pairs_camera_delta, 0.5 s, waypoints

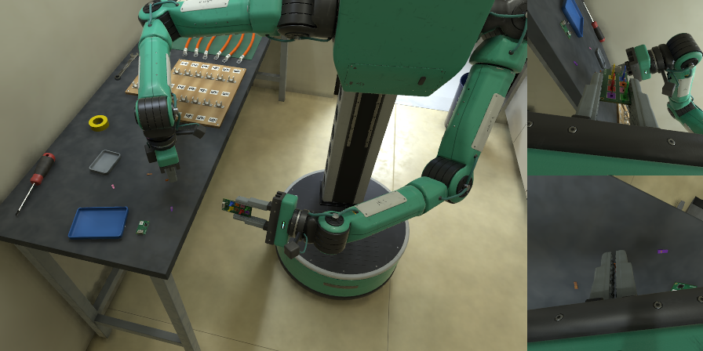R -240 1 1022, 0 67 74, 34 70 -63, 4. L -52 75 882, -95 -23 21, 15 -93 -35, 29. Camera 1679, 0 -65 -76

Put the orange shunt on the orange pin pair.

R: position x=+25 y=-10 z=-112 rotation rx=-9.3 ry=+33.2 rz=+27.2 grip=+2 | L: position x=+1 y=+0 z=+0 rotation rx=-0.6 ry=-0.1 rz=+0.1 grip=-29
